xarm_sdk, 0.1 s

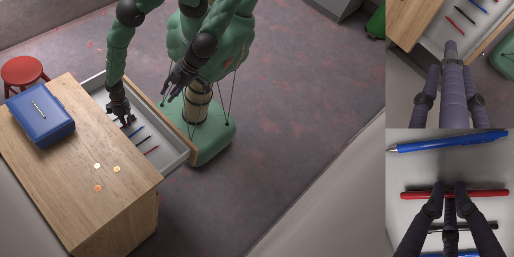R 33 -548 656, 24 0 -97, 48 -87 12, 15. L 240 -480 1040, -19 -37 -91, -91 42 2, 31. Camera 749 -964 1931, -33 43 -84, 67 73 11
right.set_servo_cartesian([32.6, -547.8, 656.3, 172.8, -12.1, 30.6])
right.set_gripper_position(121)
left.set_servo_cartesian([240.0, -480.4, 1039.8, 178.5, -24.8, -114.1])
left.set_gripper_position(262)

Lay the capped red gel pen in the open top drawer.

right.set_servo_cartesian([32.9, -547.7, 655.0, 172.7, -12.1, 30.5])
right.set_gripper_position(0)
left.set_servo_cartesian([240.1, -480.3, 1039.6, 178.6, -24.8, -114.1])
